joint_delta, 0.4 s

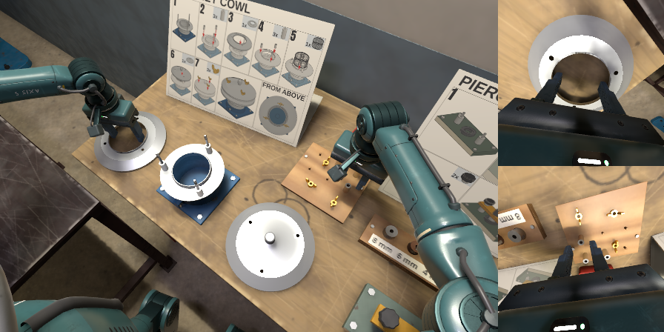R joints 99 40 -106 72 99 -81 45, 565 -283 69, 1 0 -100, 26 97 0, 32. L joints 107 47 -125 89 -77 69 -134, 507 295 30, -1 0 -100, -18 98 0, 68. Torso joints 370. Base. Camera 205 -221 690, 43 23 -87, 38 -92 -5

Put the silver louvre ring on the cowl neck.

L491499499497495491500516
